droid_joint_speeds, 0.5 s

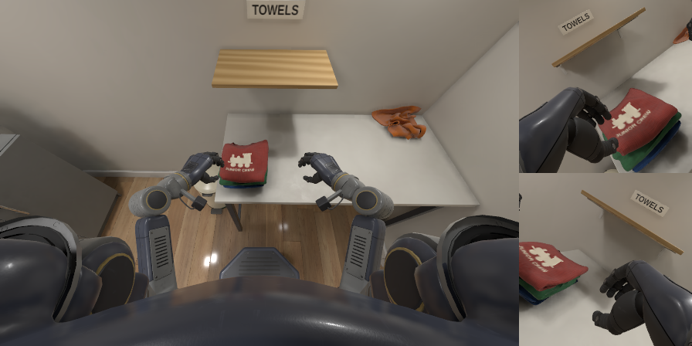R joints 13 -18 4 129 44 -63 -35, 401 -153 184, 35 29 -89, 86 27 43, 31, tips 15 24 125, 21 69 125, 4 69 125, -12 70 122, -28 72 109. L joints 6 -17 7 129 42 -62 -31, 401 142 185, 34 -30 -89, -86 29 -42, 30, tips 15 -24 124, 21 -69 126, 4 -69 125, -13 -70 121, -27 -72 110. Torso joints 630. Base. Head 0 60. Camera 98 2 695, 50 0 -87, 0 -100 0

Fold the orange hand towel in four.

[0.00, 0.00, 0.00, 0.00, -0.01, 0.00, 0.00, 0.68, 0.000, 0.000, 0.000, 0.000, 0.000, 0.000, 0.000, 0.000, 0.000, 0.000, 0.000, 0.000, 0.000, 0.000, 0.000, 0.00, 0.00, 0.00, 0.00, 0.00, 0.00, 0.00, 0.68, 0.000, 0.000, 0.000, 0.000, 0.000, 0.000, 0.000, 0.000, 0.000, 0.000, 0.000, 0.000, 0.000, 0.000, 0.000, 0.000, 0.058, -0.261, -0.004, 0.00, 0.00]
